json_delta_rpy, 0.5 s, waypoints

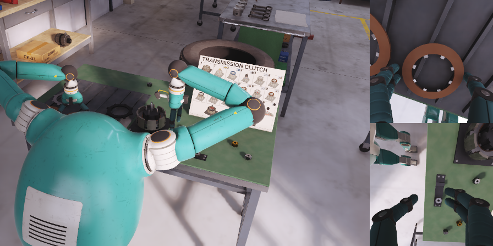R 350 -183 170, 1 0 -100, 99 13 1, 52, tips 0 -35 145, 12 34 146, -12 35 147. L 412 318 14, 0 0 -100, 39 -92 0, 125, tips 0 71 145, 12 -71 146, -12 -71 146. Base. Camera -718 -490 945, 80 20 -57, 29 -95 8

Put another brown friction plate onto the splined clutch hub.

{"right": {"position": {"x": 0.1, "y": 0.0, "z": 0.1}, "thumb": {"thumb_x": 0.0, "thumb_y": 0.3, "thumb_z": 0.0}, "index": {"index_x": 0.0, "index_y": 0.9, "index_z": 0.0}, "middle": {"middle_x": 0.0, "middle_y": 0.1, "middle_z": 0.3}}, "left": {"position": {"x": 0.0, "y": 0.0, "z": -0.8}, "rotation": {"roll": -0.1, "pitch": 0.0, "yaw": 0.0}, "grip": 0.78, "thumb": {"thumb_x": 0.0, "thumb_y": -7.8, "thumb_z": 0.3}, "index": {"index_x": 0.0, "index_y": 12.1, "index_z": -0.1}, "middle": {"middle_x": 0.0, "middle_y": 13.3, "middle_z": -0.2}}, "base": {"forward": 0.1, "left": 0.1, "turn_left": 0.0}}
